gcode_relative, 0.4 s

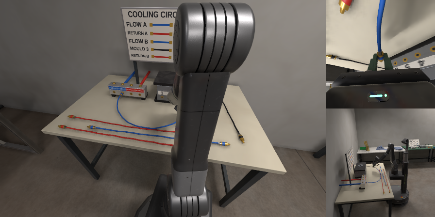R 505 24 92, 41 -28 -87, 54 84 -1, 18. Base. Camera -89 27 571, 73 24 -64, 32 -95 0

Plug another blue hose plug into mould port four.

G91 G1 X24.7 Y37.0 Z0.6 A0.1 B-0.3 C16.2 S0.0
